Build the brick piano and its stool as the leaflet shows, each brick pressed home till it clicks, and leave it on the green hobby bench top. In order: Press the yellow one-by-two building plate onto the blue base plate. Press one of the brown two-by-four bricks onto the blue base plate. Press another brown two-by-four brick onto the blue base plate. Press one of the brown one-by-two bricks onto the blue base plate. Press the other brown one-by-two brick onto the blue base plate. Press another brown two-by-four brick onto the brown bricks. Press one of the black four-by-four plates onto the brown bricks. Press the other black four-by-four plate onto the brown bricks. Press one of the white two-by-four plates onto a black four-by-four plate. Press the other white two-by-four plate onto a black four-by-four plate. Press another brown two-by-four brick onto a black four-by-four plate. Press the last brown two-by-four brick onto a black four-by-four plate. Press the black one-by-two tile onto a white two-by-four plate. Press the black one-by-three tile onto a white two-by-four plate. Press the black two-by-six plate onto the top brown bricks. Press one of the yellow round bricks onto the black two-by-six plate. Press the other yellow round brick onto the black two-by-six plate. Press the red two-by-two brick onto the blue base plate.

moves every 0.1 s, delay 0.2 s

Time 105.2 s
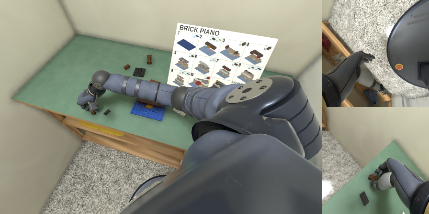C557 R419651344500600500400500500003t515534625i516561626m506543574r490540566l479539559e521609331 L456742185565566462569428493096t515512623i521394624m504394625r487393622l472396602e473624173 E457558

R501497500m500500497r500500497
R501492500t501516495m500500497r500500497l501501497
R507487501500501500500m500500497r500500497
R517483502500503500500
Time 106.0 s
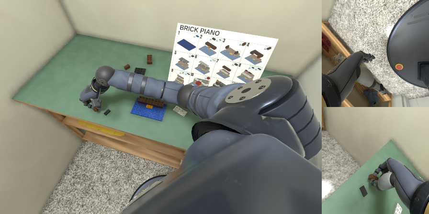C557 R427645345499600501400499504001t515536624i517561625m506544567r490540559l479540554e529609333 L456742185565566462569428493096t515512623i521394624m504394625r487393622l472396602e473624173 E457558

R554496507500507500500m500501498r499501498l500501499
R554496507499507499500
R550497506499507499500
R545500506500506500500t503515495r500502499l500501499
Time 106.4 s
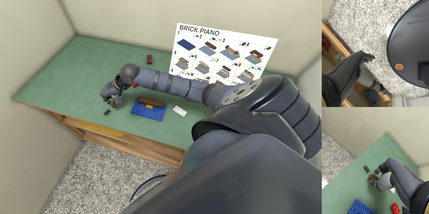C557 R449642348499600501401499515002t515536624i517561625m507544564r490541557l479540552e552607333 L456742185565566462569428493096t515512623i521394624m504394625r487393622l472396602e473624173 E457558

R536505505500505500500
R525511503500504499500
R513514502500503499500
R505512501
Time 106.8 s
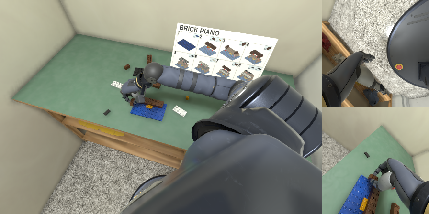C557 R469642351499600501403499524002t516535624i517560625m507545563r490543556l478542551e571601332 L456742185565566462569428493096t515512623i521394624m504394625r487393622l472396602e473624173 E457558

R501507500
R500503500
R500502500
hold
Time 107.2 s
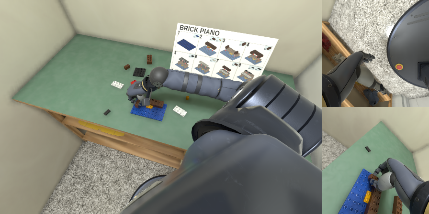C557 R472647351499600501404499527002t516535624i517560625m507545563r490543556l478542550e575601330 L456742185565566462569428493096t515512623i521394624m504394625r487393622l472396602e473624173 E457558

hold
hold
R500502502501502502500
R500504503501503504500
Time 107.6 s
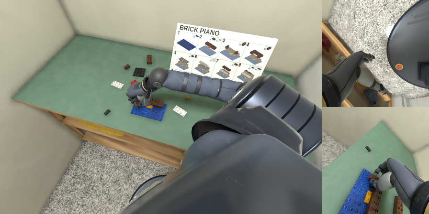C557 R472647351500600501404499527002t516535624i517560625m507545563r490543556l478542550e574601330 L456742185565566462569428493096t515512623i521394624m504394625r487393622l472396602e473624173 E457558

R501504502501503503500
R500503501
R500503500
R500503501
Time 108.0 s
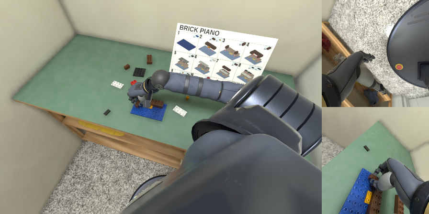C557 R472648352496600502405496530002t516535624i517560625m507545563r490543556l478542550e576602328 L456742185565566462569428493096t515512623i521394624m504394625r487393622l472396602e473624173 E457558

hold
hold
R500503500
R501506499
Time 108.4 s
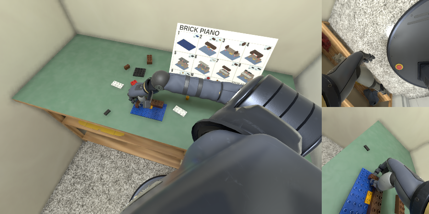C557 R472649352496600503405495530002t516535624i517560625m507545563r490543556l478542550e576602328 L456742185565566462569428493096t515512623i521394624m504394625r487393622l472396602e473624173 E457558

R501507499
R501508500
hold
hold
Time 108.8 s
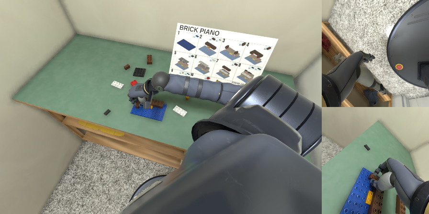C557 R472650352496600503405495530002t516536624i517560625m507545563r490543556l478542550e576602327 L456742185565566462569428493096t515512623i521394624m504394625r487393622l472396602e473624173 E457558

hold
R500503500t501508498i500492498
R499500500t500501500i500500501
Rt500499500i500501500
R499500500t500498500i500503500
Rt500497499i500503499
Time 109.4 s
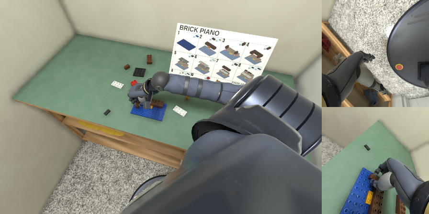C557 R472650352496600503405495530003t516535624i516561626m507544563r490543556l478542550e575602327 L456742185565566462569428493096t515512623i521394624m504394625r487393622l472396602e473624173 E457558

Rt500497500
Rt500497500m500500501r500499501l500500501
Rt500497500i499501500m500499506r500498504l501497503
R500499500t500497500l500499504
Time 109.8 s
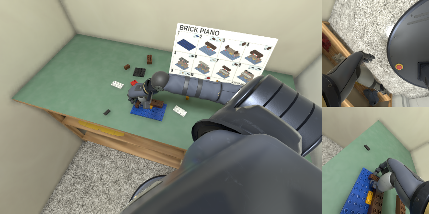C557 R472650352496600503405495530007t516532624i516564625m507544563r490543556l478542550e575603327 L456742185565566462569428493096t515512623i521394624m504394625r487393622l472396602e473624173 E457558

R500495500i499501500m500500506r500498506l501498504
R500489501t500496500i500503500m500500502r500500504l500499505
R499483505500501500500i500503500m500500502r500500504
R496480512500503500500m500500502r500500502l500501503
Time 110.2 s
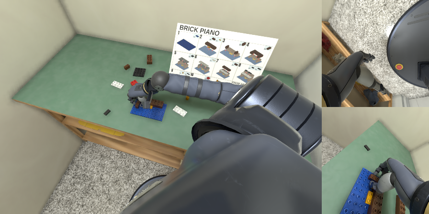C557 R472649352496600502405495530011t515528624i515566625m507543569r490541560l478540554e575602328 L456742185565566462569428493096t515512623i521394624m504394625r487393622l472396602e473624173 E457558

R491482526499506499500r500500502l501500502
R487487539499508499500t500499501m500500502r500500502
R484491547499509499500m500500502
R483494550500509500500m500500502r500499501
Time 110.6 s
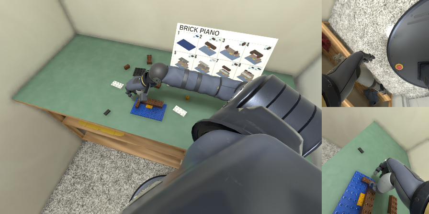C557 R470642358497600502406496534016t515525624i516569625m507543572r490541564l479539559e572601331 L456742185565566462569428493096t515512623i521394624m504394625r487393622l472396602e473624173 E457558

R483495551500510500500
R484496551500510499500
R483496552500510499500
R483496552500509499500
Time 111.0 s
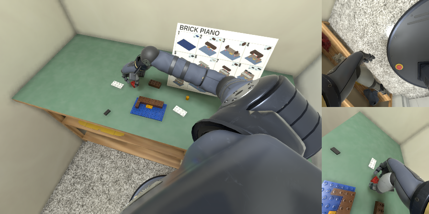C557 R463639379498600501412497547017t515524625i516569625m507543574r490540566l479539560e559601337 L456742185565566462569428493096t515512623i521394624m504394625r487393622l472396602e473624173 E457558

R483497551500509500500
R484497550500510500500
R485500546501509499500
R487503540501507499500
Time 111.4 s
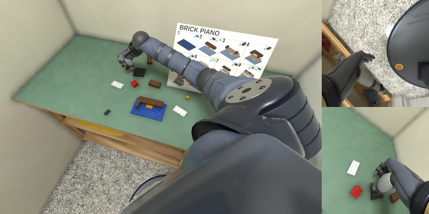C557 R456637398499600500418499557017t515524625i516569625m507543574r490540566l479539560e542598343 L456742185565566462569428493096t515512623i521394624m504394625r487393622l472396602e473624173 E457558

R491509529501506500500
R494513519501505500500
R498513509
R499510503
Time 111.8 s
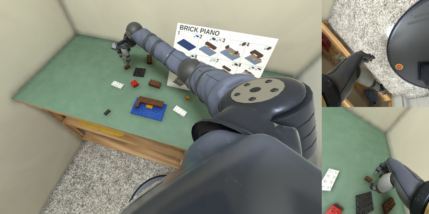C557 R450639417500600499426500567017t515524625i516569625m507543574r490540566l479539560e526592347 L456742185565566462569428493096t515512623i521394624m504394625r487393622l472396602e473624173 E457558

R501506500
hold
hold
hold
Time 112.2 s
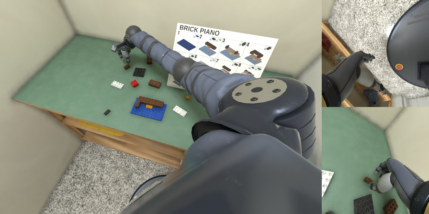C557 R449643420500600500428500569017t515524625i516569625m507543574r490540566l479539560e522591346 L456742185565566462569428493096t515512623i521394624m504394625r487393622l472396602e473624173 E457558

R500506499
R501512497
R501517497
R500518499500501500500t500503500i500497500
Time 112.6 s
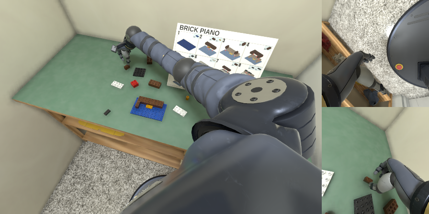C557 R449644420500600500428500569017t515524625i516569625m507543574r490540566l479539560e522591346 L456742185565566462569428493096t515512623i521394624m504394625r487393622l472396602e473624173 E457558

R500514500t500505499
R500507501t500502500
R500502500t500505499i500496499
Rt501510498i501491498m500500497r500500497l500501498
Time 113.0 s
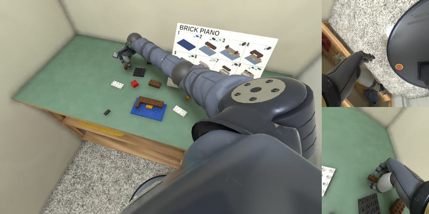C557 R449651419500600500428500570013t515527624i516567625m507543574r490540566l479539560e521593345 L456742185565566462569428493096t515512623i521394624m504394625r487393622l472396602e473624173 E457558

R500500500t500503500i500498500m499500500r500501500l500501500
Rt499501501i499499501r500500501
R500501500t499500500r500500501l500500501
Rt501509497i501491497m500500498r500500498l500500498
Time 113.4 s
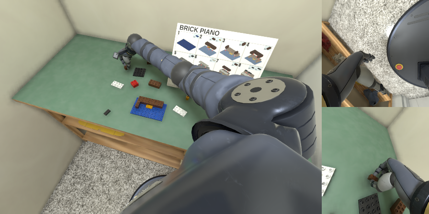C557 R449651419500600500428500570004t516533623i516562624m506543572r490540565l479539558e520593345 L456742185565566462569428493096t515512623i521394624m504394625r487393622l472396602e473624173 E457558

Rt502516495i503484495m500500497r500500497
Rt502516495i503485495m500500497r500500497l501500497
Rt501515495m500500497r500500497
Rm500500497r500500497l501501498
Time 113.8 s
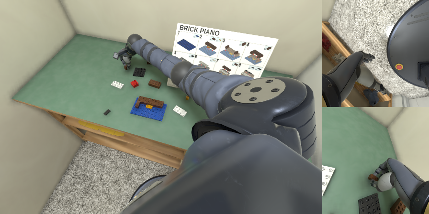C557 R449652419500600500428500570002t515535623i516560625m506543572r490540564l479540558e520593345 L456742185565566462569428493096t515512623i521394624m504394625r487393622l472396602e473624173 E457558

R500501500m500500497r500500497l500500498
Rm500500497r500500497l500500498
hold
Rm500500497r500501497l500501498
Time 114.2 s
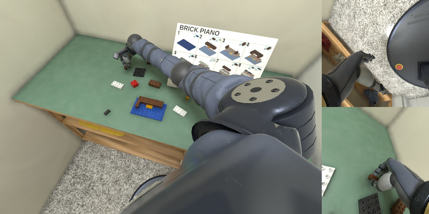C557 R449652419500600500428500570002t515535623i517560625m506543568r490540560l479540555e520593345 L456742185565566462569428493096t515512623i521394624m504394625r487393622l472396602e473624173 E457558

hold
R500500500
R500495500t502514496m500501498r499501499l500501499
R500489499500499500500
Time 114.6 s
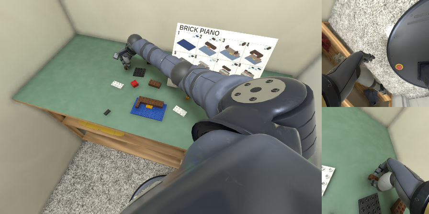C557 R449652419500600500428500570002t515535623i517560625m506544565r491541557l479541552e520593345 L456742185565566462569428493096t515512623i521394624m504394625r487393622l472396602e473624173 E457558

R503478496500498500500
R506470491500496500500m500501500r500502499l500500499
R513468480500495501500
R520472469500494501500
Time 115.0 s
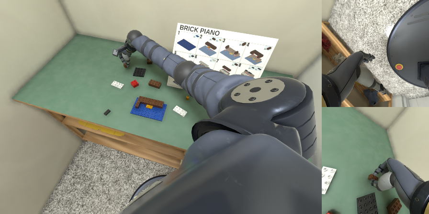C557 R450645418500600500427500568002t515535624i517560625m506545563r490542556l478542552e523593345 L456742185565566462569428493096t515512623i521394624m504394625r487393622l472396602e473624173 E457558

R526481460500494500500t503514495
R529489456500494500500
R530496454499493500500
R529498453499493500500e551500488
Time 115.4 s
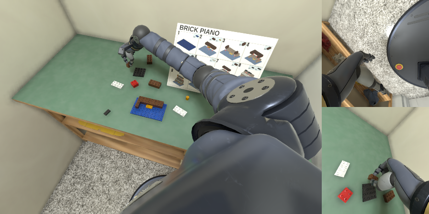C557 R459635404499600502421498562003t516535624i517560625m506545563r490543556l478542551e540597344 L456742185565566462569428493096t515512623i521394624m504394625r487393622l472396602e473624173 E457558

R529500453499494500500
R530500453499494500500
R530500454499493500500
R530499454499493500500
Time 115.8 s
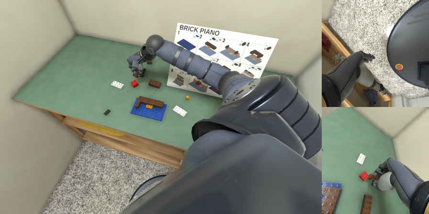C557 R472634384499600502416498554002t516535624i517560625m506545563r490543556l478542551e562598339 L456742185565566462569428493096t515512623i521394624m504394625r487393622l472396602e473624173 E457558

R530499454499493500500
R529500454499494501500
R529504454499494501500
R529508455499494500500e536475481
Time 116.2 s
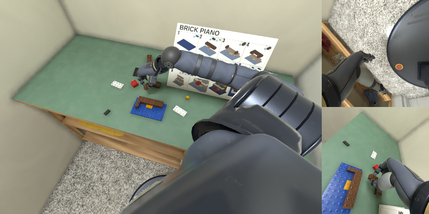C557 R485633365498600502411498545002t516535624i517560625m506545563r490543556l478542551e582591332 L456742185565566462569428493096t515512623i521394624m504394625r487393622l472396602e473624173 E457558

R525515461500494500500
R520522468500494500500
R512525480499495500500
R506525491499497500500
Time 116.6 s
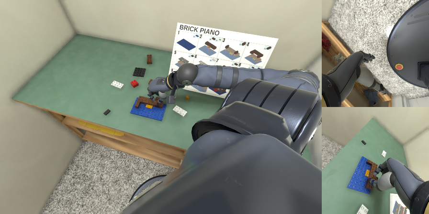C557 R497638347497600502407497537002t516535624i517560625m506545563r490543556l478542551e598582324 L456741185565566462569428493096t515512623i521394624m504394625r487393622l472396602e473624173 E457558

R502519497
R501511499
R500505500
hold
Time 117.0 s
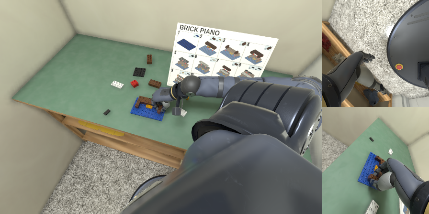C557 R499647343497600501406497534002t516535624i517560625m506545563r490543556l478542551e601583319 L456741185565566462569428493096t515512623i521394624m504394625r487393622l472396602e473624172 E457558

hold
hold
R499502503501497498500
R499503506501495497500
R500503505500496498500
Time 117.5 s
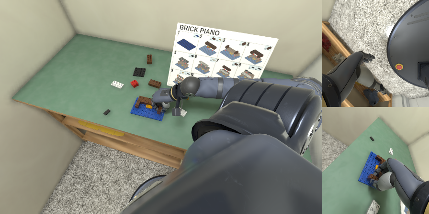C557 R499647343497600501406497534002t516535624i517560625m506545563r490543556l478542551e600584319 L456741185565566462569428493096t515512623i521394624m504394625r487393622l472396602e473624172 E457558

R500503502
R500502501
R500502500
hold
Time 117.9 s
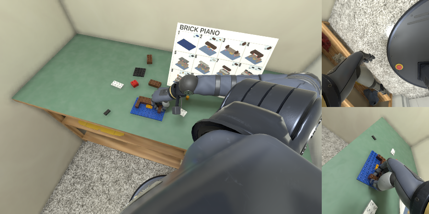C557 R499649345500600501404500529002t516535624i517560625m506545563r490543556l478542551e599582322 L456741185565566462569428493096t515512623i521394624m504394625r487393622l472396602e473624172 E457558

hold
R501504500
R501506500
R501508500
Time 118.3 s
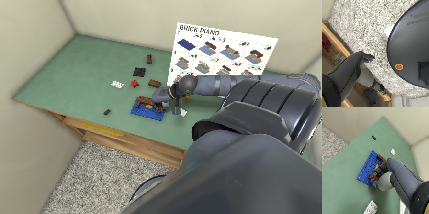C557 R499649345500600501404499529002t516535624i517560625m506545563r490543556l478542551e599583323 L456742185565566462569428493096t515512623i521394624m504394625r487393622l472396602e473624173 E457558

R501507500
R502507499
hold
hold
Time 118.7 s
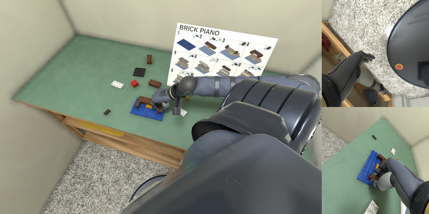C557 R499650345499600502404499529002t516535624i517560625m506545563r490543556l478542551e598583322 L456742186565566462569428493096t515512623i521394624m504394625r487393622l472396602e473624173 E457558

R500503500t502511497i501490497
R499501500t501504499i500496499
R499500500t500499500i500501500
Rt500498500i500502500
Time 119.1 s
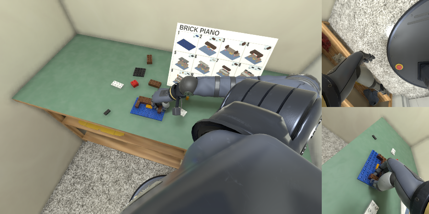C557 R499650345499600502404499529003t516535624i517560625m506545563r490543556l478542551e599583322 L456742186565566462569428493096t515512623i521394624m504394625r487393622l472396602e473624173 E457558

Rt500498500i500503500
Rt500498500i500503500
Ri500501500
hold
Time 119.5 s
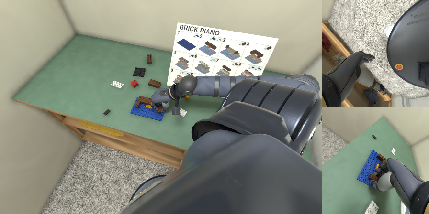C557 R499650345500600501404499529006t516532624i517563625m506545563r490543556l478542551e598583322 L456741185565566462569428493096t515512623i521394624m504394625r487393622l472396602e473624172 E457558

R500499500
R500495500
R501490500t500495500i500504500m500499503r500498502l500499502
R505485501500503500500t500487500i499512500m500498507r500499504l500499503
R512482502500506500500t500487500m500498508r500497504l501497504e511485495
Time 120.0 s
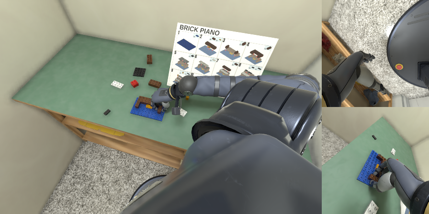C557 R499650345500600501404499529008t516531624i517564625m506545563r490543556l478542551e599583322 L456741185565566462569428493096t515512623i521394624m504394625r487393622l472396602e473624172 E457558

R525484504500509500500t499491500i499508500m500500506r500499506l501499505e519491477
R538488507500512500500m500500504r500499503e524494462
R547493509500515500500m500500503r500500502l500500503e525495452
R552495510500516499500m500500502r500500502e521505441
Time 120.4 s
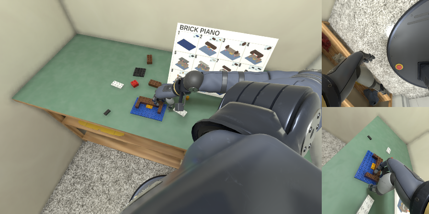C557 R505643346500600501407499537026t515518624i516575625m506543571r490540561l478539555e604578319 L456742185565566462569428493096t515512623i521394624m504394625r487393622l472396602e473624172 E457558

R555497511500517499500l500500502e512518431
R556497510500517499500r500500502e503524429
R556498507500517500500r500500502e494525433
R555499505500517500500e486527439
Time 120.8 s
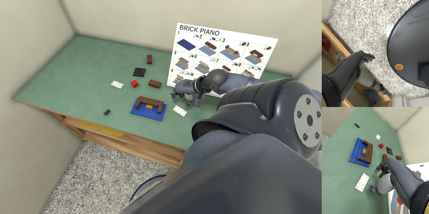C557 R526640351500600501418499557028t515517624i515577625m506543574r490540564l478539559e612580294 L456742185565566462569428493096t515512623i521394624m504394625r487393622l472396602e473624173 E457558

R555499503500517499500l501500500e479528446
R555499501500517499500e474528454
R555499498499517500500e471527461
R555499496499517500500e472522468
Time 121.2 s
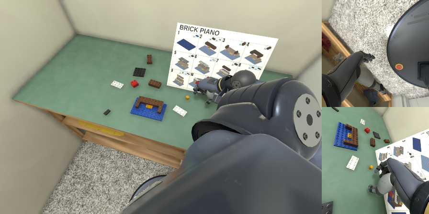C557 R550639353500600502435499576028t515517624i515577625m506543574r490540566l478539559e608591268 L456742185565566462569428493096t515512623i521394624m504394625r487393622l472396602e473624173 E457558

R554499493500517500500e477515474
R553499490500517500500e486505477
R553499486499517500500e492497478
R553498483499517500500
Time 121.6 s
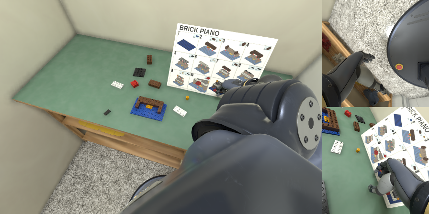C557 R574638352500600501456499590028t515517624i515577625m506543574r490540566l479539559e597600253 L456742185565566462569428493096t515512623i521394624m504394625r487393622l472396602e473624173 E457558

R551498481500517499500
R550498479500517499500
R549498476500517500500e489500483
R548498473500516500500e484507487
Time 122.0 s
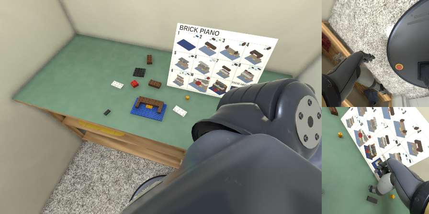C557 R596637345500600500480500598028t515517624i515577625m506543574r490540566l479539559e594597244 L456742185565566462569428493096t515512623i521394624m504394625r487393622l472396602e473624173 E457558

R547499472500516500500e485506488
R546500472500516500500e485509494
R542503473499515500500e488509497
R536505477499514499500
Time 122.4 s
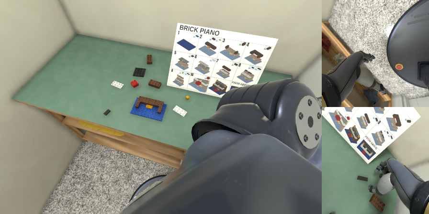C557 R617636334500600501504499600028t515517624i515577625m506543574r490540566l479539559e589598237 L456742185565566462569428493096t515512623i521394624m504394625r487393622l472396602e473624173 E457558

R527508483500511499500
R519512488500508500500
R510512494500505500500
R503510498
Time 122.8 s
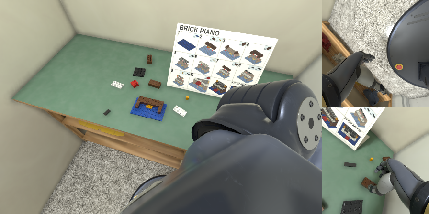C557 R633638325500600501524499597028t515517624i515577625m506543574r490540566l479539559e585600236 L456742185565566462569428493096t515512623i521394624m504394625r487393622l472396602e473624173 E457558

R500506500
R499502501
hold
hold
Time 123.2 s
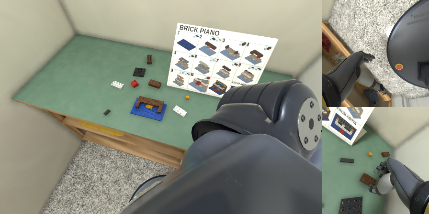C557 R636643323500600501529500596028t515517624i515577625m506543574r490540566l479539559e584601236 L456742185565566462569428493096t515512623i521394624m504394625r487393622l472396602e473624173 E457558

R501505500
R501511500499500499500
R500517500
R500518500t500503500i500498500
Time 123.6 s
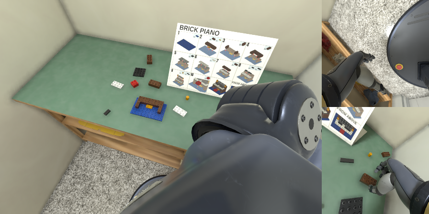C557 R636643323500600501528499596028t515517624i515577625m506543574r490540566l479539559e584602236 L456742185565566462569428493096t515512623i521394624m504394625r487393622l472396602e473624173 E457558

R500514500t501509499i501492499m500500499r500500499l500500499
R500507500t500503500i500498500m500500501r499500500l500499500
R500503500t500503501i499497501m500500501r500500501l500500501
Rt499502501i499498501r500500501l500500501
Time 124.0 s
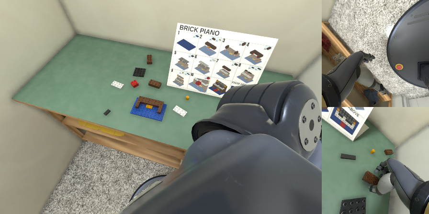C557 R636650323500600500528500596023t515520624i516574625m506543574r490540566l479539559e582604237 L456742185565566462569428493096t515512623i521394624m504394625r487393622l472396602e473624173 E457558

R500501499t500503500i500496500
R500501500t500505500i500494500
Rt500505500i500495500
R500500500t500501500i500498500
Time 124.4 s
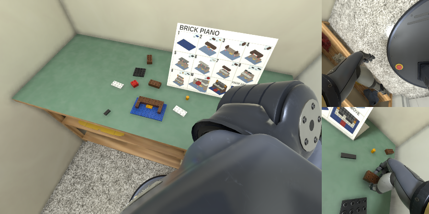C557 R636651323501600500528500596018t515524625i515570626m506543575r490540566l479539560e582604237 L456742185565566462569428493096t515512623i521394624m504394625r487393622l472396602e473624173 E457558

Rt501516495i502484495m500500498r500500498l500500498
Rt503531488i505470488m500500497r500500497l501500497
Rt505539483i507463482m500500497r500500497
Rm500500497r500500497l501501497
